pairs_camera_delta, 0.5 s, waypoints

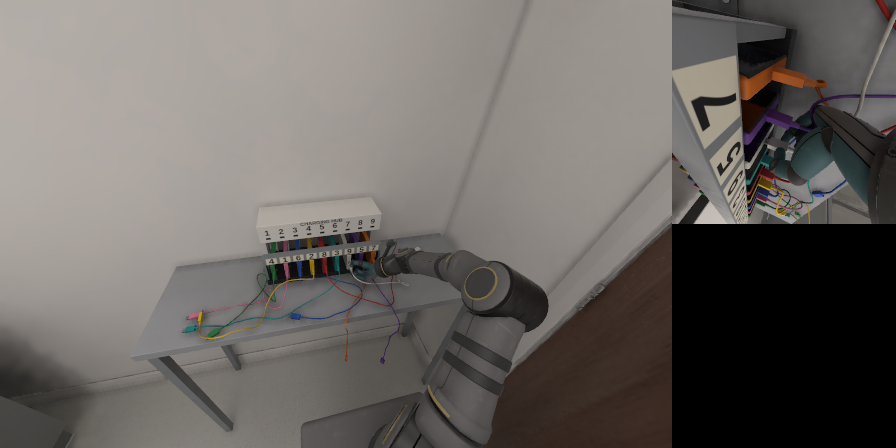R 45 153 790, -93 -20 32, 1 84 55, 3, tips 14 28 90, 15 49 92, 6 37 53. Base. Camera 1504, 0 -81 -59

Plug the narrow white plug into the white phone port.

position x=+0 y=+1 z=-3 rotation rx=+0.1 ry=+0.0 rz=+0.0 grip=-3 thumb thumb_x=+3 thumb_y=+17 thumb_z=-10 index index_x=+4 index_y=-16 index_z=-11 middle middle_x=+0 middle_y=+0 middle_z=+0 | base forward=+0 left=+0 turn_left=+0.0
